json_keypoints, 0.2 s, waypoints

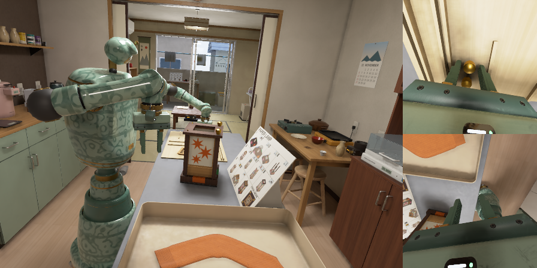R 419 -418 1120, 0 0 -100, -86 -51 0, 40. L 472 569 867, 0 1 -100, -100 2 0, 40. Base. Camera 669 -1091 1405, -12 95 -30, 99 15 7
{"right": {"points": [419.3, -418.1, 1240.4, 445.2, -402.6, 1120.4, 393.4, -433.5, 1120.3]}, "left": {"points": [471.4, 568.3, 986.7, 442.2, 569.7, 866.6, 501.8, 568.2, 866.9]}, "base": [0.0, 0.0, 0.000]}

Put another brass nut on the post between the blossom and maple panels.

{"right": {"points": [419.4, -418.4, 1240.2, 445.2, -402.8, 1120.2, 393.4, -433.7, 1120.2]}, "left": {"points": [472.0, 568.5, 986.1, 442.6, 569.8, 866.0, 502.2, 568.3, 866.2]}, "base": [0.0, 0.1, 0.000]}
